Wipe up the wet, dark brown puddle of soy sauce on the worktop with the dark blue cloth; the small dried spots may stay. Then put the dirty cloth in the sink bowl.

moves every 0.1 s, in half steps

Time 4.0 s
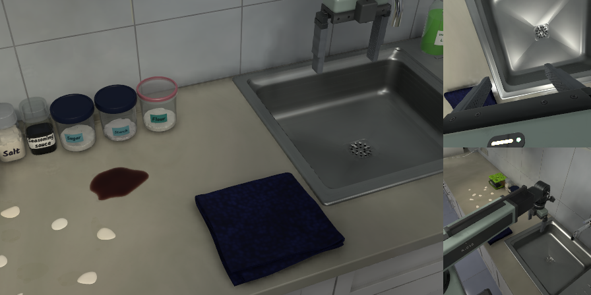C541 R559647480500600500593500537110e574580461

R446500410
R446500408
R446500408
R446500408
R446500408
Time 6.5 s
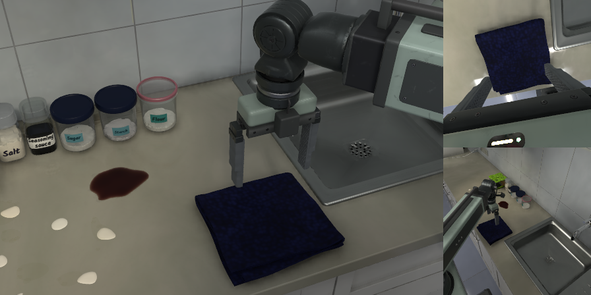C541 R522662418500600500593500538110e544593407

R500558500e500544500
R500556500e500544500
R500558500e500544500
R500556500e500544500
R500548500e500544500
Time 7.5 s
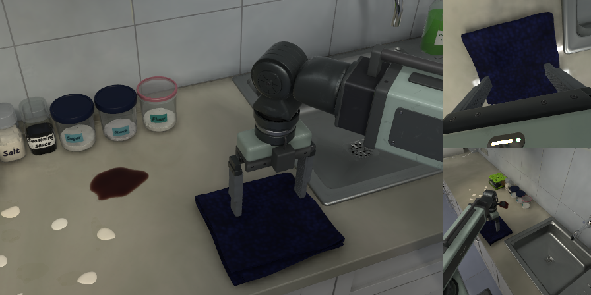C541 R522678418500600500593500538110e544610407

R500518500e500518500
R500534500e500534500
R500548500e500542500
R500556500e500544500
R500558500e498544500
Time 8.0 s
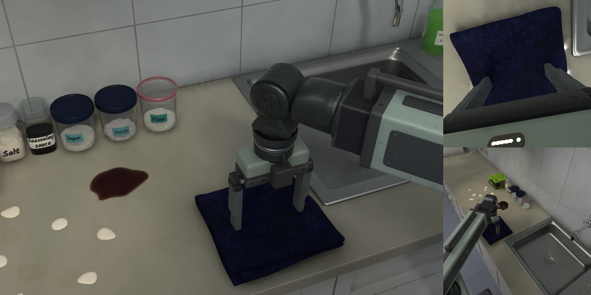C541 R522688418500600500593500538110e544619407

R500558500e498544500
R500552500e500544500
R498500500
R496506502
hold
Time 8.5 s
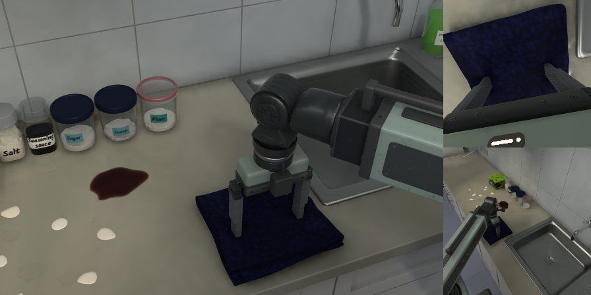C541 R522691418500600500593500538109e544624407

hold
R496502502500500500500
hold
hold
R496498502
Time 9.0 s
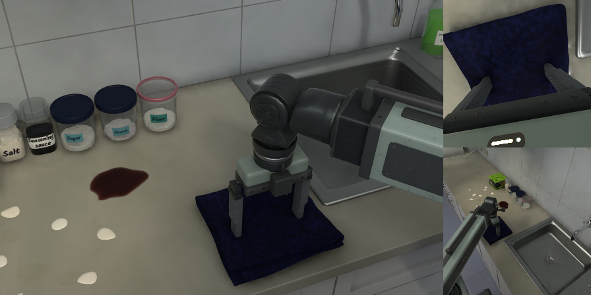C541 R522691418500600500593500538109e544624407

hold
hold
hold
R496500502500500500490
R494500504500500500490
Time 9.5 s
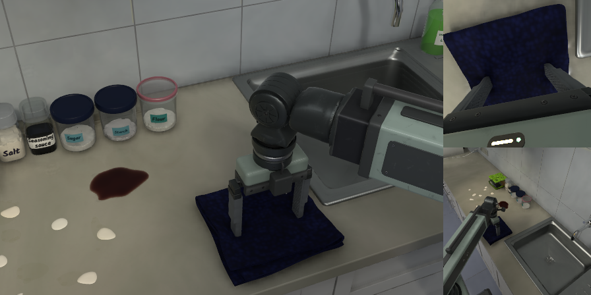C541 R522690418501600500593500538109e544623407

R492500505500500500490
R490500505
R490500505
R490500505500500500490
R490500505500500502490
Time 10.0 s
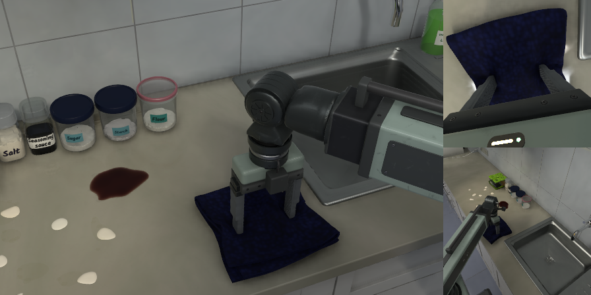C541 R521690419501600499593500538090e542623408

R491500507502500502490
R487500507502500500490
R483500509500500500490
R473500512500500500490
R463500517500500502490
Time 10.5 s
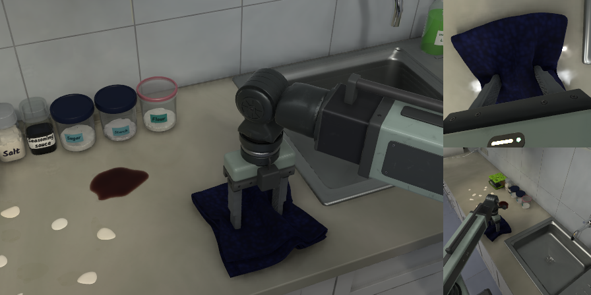C541 R517690421501600499592499538061e539623409

R446502525500500502490
R432500532500500500490
R415500539502500500490
R406502546502502502490
R404502546500502502490
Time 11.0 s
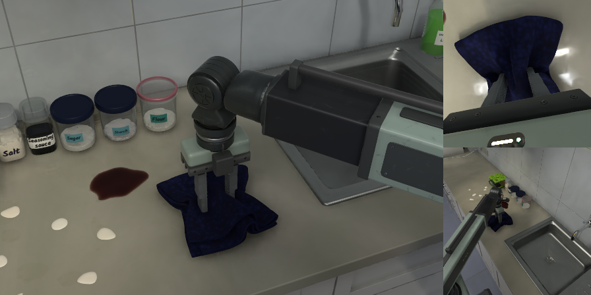C541 R497690430501600500593499537041e520623418

R402502547500500502490
R403500544500500502490
R409500542502500502490
R417502539502500502490
R425502537500500504490
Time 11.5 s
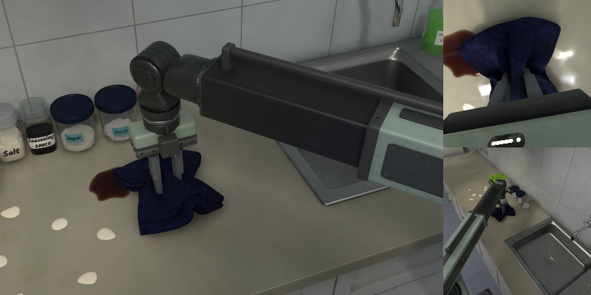C541 R474690441502600499593499538025e497623429

R431502534500500504490
R434502532502500502490
R434502530502500502490
R436502530500500502490
R436502522
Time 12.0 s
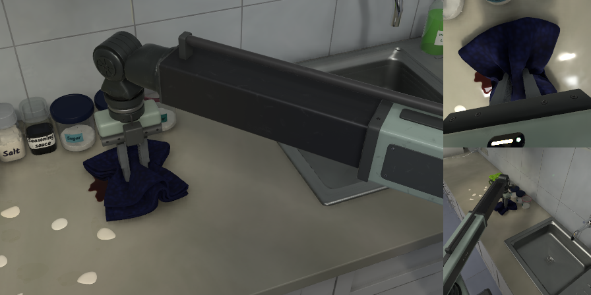C541 R459690449502600499593499538023e481623437

R435502512
R441502489
R451502466
R472502448
R495502442
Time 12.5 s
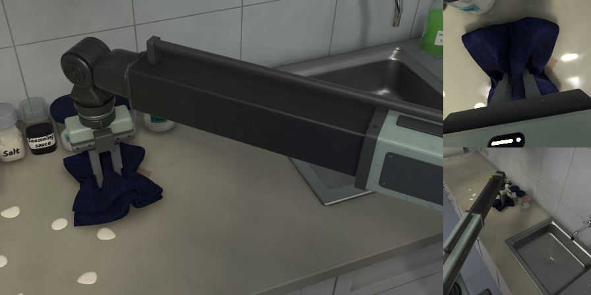C541 R448690442501600501593499538023e469623433

R522502448
R541502462
R555502485
R559502509
R561502527
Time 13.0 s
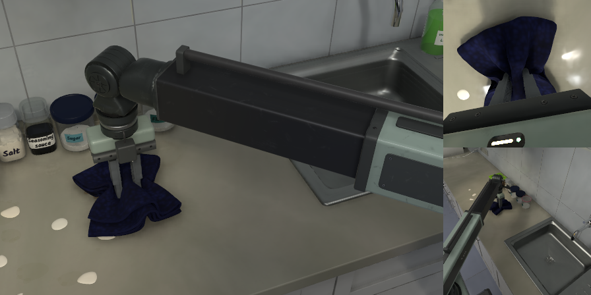C541 R459690437500600500593500538023e480623427

R557502537
R558502539
R560502543
R564502547
R569502550
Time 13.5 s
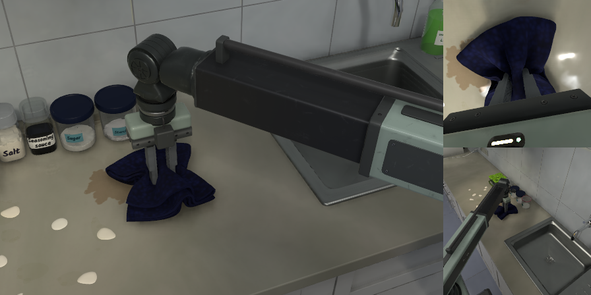C541 R475690447500600499593500538023e495623435

R575502556
R579502558
R573502552
R558502541
R534502527
